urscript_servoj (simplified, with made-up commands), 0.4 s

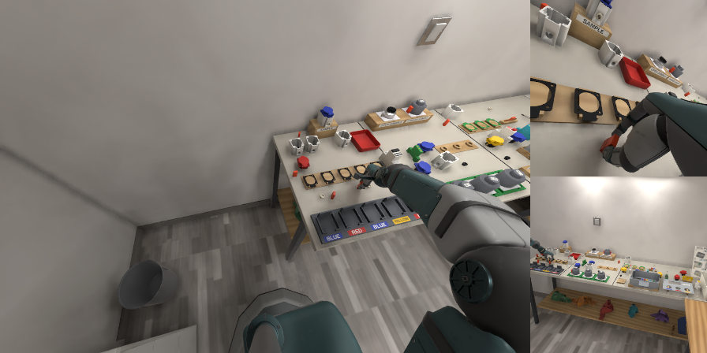R joints -53 36 93 14 4, 431 525 30, -4 3 -100, 65 76 0, 7, tips 15 31 124, 16 61 125, 7 44 71. Torso joints 492. Base. Head 76 55. Camera -43 243 633, 14 56 -82, 97 -24 0
servoj([-0.9285, 0.6214, 1.6241, 0.2518, 0.0764])
rq_move(237)
set_thumb([0.015, 0.031, 0.124])
set_index([0.016, 0.061, 0.125])
set_middle([0.007, 0.044, 0.071])
set_torso([0.492])
set_base([0.000, 0.000, 0.0000])
set_head([1.3280, 0.9591])

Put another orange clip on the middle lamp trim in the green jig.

servoj([-0.9318, 0.5274, 1.5914, 0.3779, 0.0804])
rq_move(246)
set_thumb([0.015, 0.032, 0.124])
set_index([0.016, 0.059, 0.125])
set_base([0.000, 0.000, 0.0002])
